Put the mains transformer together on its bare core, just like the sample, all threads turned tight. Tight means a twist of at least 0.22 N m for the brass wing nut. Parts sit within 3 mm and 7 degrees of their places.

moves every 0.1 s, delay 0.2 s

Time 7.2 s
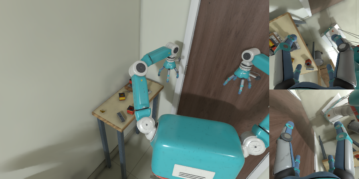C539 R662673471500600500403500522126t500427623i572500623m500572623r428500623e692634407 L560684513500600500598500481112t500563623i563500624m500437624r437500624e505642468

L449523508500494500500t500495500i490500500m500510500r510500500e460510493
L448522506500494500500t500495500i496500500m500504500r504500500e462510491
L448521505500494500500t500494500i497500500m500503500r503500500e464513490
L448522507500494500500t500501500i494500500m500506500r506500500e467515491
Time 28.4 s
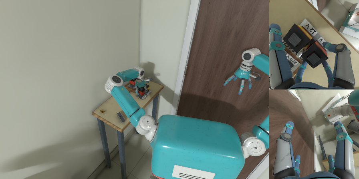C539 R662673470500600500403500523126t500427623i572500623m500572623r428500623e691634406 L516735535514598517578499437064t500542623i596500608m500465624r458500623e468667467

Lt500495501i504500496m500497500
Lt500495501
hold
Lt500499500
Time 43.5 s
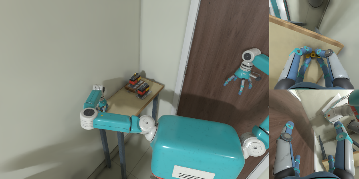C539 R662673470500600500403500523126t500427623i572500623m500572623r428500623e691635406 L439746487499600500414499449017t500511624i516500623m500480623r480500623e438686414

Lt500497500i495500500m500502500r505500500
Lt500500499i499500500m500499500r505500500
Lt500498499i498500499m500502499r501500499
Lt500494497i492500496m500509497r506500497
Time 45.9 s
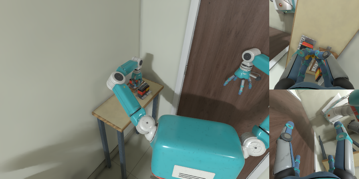C539 R662673470500600500403500523126t500427623i572500623m500572623r428500623e691634406 L508717533500600500414500449010t500506623i510500623m500483623r488500622e472661466

L521492513m501511495
L510496506m501511495
Lm502511495
L499498499m502511495
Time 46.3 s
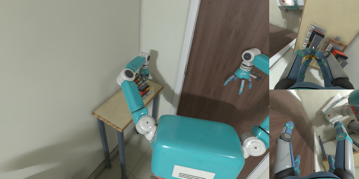C539 R662673470500600500403500523126t500427623i572500623m500572623r428500623e691634406 L521714541500600500414500449010t500506623i510500623m500483623r488500622e487661475

L499498499m502511495r506500498
L499500499m502512495
L497508499m502512495e499499499
L496516498m502512495e496502499
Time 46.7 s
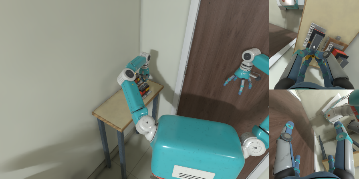C539 R662673470500600500403500523126t500427623i572500623m500572623r428500623e691634406 L521714541500600500414500449010t500506623i510500623m500483623r487500622e488661476

L497516498m502512495
L498513499m502512495
L499510500m502512494
L500509499500501500500m502512494
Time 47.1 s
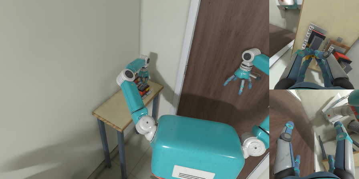C539 R662673471500600500403500523126t500427623i572500623m500572623r428500623e691635406 L519720541500600500414500449010t500506623i510500623m500483623r487500623e486662476

L499507500500507500500t501491495m502512494r507500496
L499502501500517500500m502511495r506500497
L499501502500534501500t501491495i489500494m502512494r506500497
L499501502500548501500t501490494i487500493m502514493r508501496
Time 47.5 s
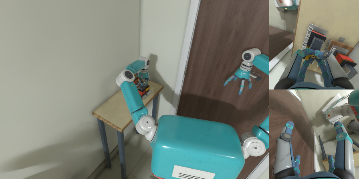C539 R662673470500600500403500523126t500427623i572500623m500572623r428500623e691634406 L520723541500600500410500455010t500506623i511500623m500483623r488500622e486663476

L500500503500555500500t501489493i486501492m502515492r509501495
L500500502500556500500m502515492
L501500502500557500500i486501492m503515492
L501500502500557500500t501489494i486501492m503515493r508501496
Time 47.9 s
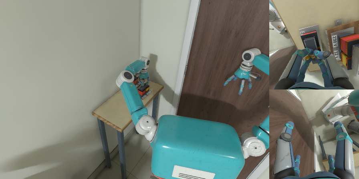C539 R662673470500600500403500523126t500427623i572500623m500572623r428500623e691635406 L519723541500600500403500523009t500506623i510500623m500483622r488500622e485666477

L502500501500556500500t501489494i486501492m503515493r508501496e500504502
L502500500500556500500t501489494i486501492m503515492r508501496
L502500500500557500500t501489494i486501492m503515492r508501496
L502501499500557500500t501489494i486501492m503515493r508501496
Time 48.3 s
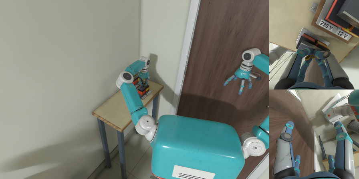C539 R662673470500600500403500523126t500427623i572500623m500572623r428500623e691634406 L520723542500600501451499587009t500506623i510500623m500483622r488500622e485668478

L502500499500557500500t501489494i486501492m503515493r508501496
L502500498500557501500t501489494i486501492m503515493r508501496
L502501497500557501500t501489493i486501492m503515492r508501496e499502500
L501501497500557500500t501489493i486501492m503515492r508501496
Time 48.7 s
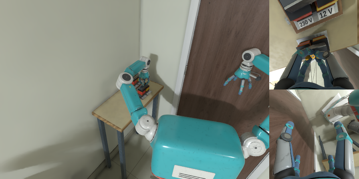C539 R662673470500600500403500523126t500427623i572500623m500572623r428500623e691634406 L521723542500600501531499595009t500506623i510500623m500483622r488500622e484670479

L500500497499556500500t501489493i486501492m503515492r508501496
L500500496499557500500t501489494i486501492m503515493r508501496
L499501496500557500500t501489494i486501492m503515493r508501497
L498501496500557501500t501489494i485501492m503515493r508501497
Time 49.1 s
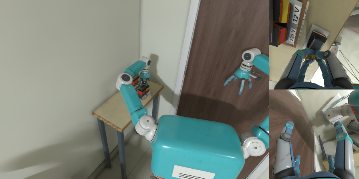C539 R662673470500600500403500523126t500427623i572500623m500572623r428500623e691635406 L522723542501600501591499542009t500506623i510500623m500484622r488500622e483672479

L498501496499557501500t501488493i485501492m503515493r508501496e498502500
L497501497499557501500t501488493i486501492m503515493r507501496
L497501497500556500500t501489493i485501492m503515493r507501496
L496501498500557500500t501489493i485501491m503515492r507501496
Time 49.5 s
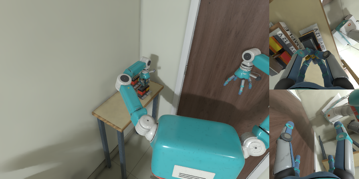C539 R662673470500600500403500523126t500427623i572500623m500572623r428500623e691634406 L522723541501600501592500461009t500506623i510500623m500483622r488500622e482673479

L496501498499557501500t501489493i485501491m503515492r507501496
L496501499499556501500t501489494i485501492m503515493r507501497
L496501500499556500500t501489494i486501492m503515493r507501497
L496500500500553500500t501489494i486501492m503515493r507501497e499501500
